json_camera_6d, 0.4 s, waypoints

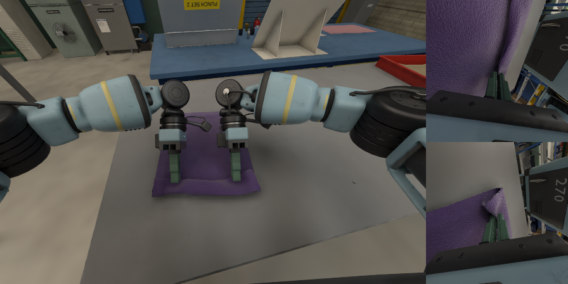R 60 88 399, 5 100 -1, 4 -1 -100, 5. L -97 92 394, 3 100 -1, 4 -1 -100, 4. Base. Head -3 48. Camera 381, 0 -67 -74
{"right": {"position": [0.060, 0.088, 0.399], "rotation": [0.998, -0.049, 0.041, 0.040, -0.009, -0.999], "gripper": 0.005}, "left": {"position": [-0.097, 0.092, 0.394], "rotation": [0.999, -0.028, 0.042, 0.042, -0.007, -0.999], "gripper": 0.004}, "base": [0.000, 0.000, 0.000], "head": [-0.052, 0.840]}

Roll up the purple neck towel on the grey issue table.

{"right": {"position": [0.060, 0.088, 0.393], "rotation": [0.998, -0.049, 0.040, 0.040, -0.009, -0.999], "gripper": 0.020}, "left": {"position": [-0.097, 0.092, 0.389], "rotation": [0.999, -0.028, 0.042, 0.042, -0.006, -0.999], "gripper": 0.020}, "base": [0.000, 0.000, 0.000], "head": [-0.053, 0.840]}
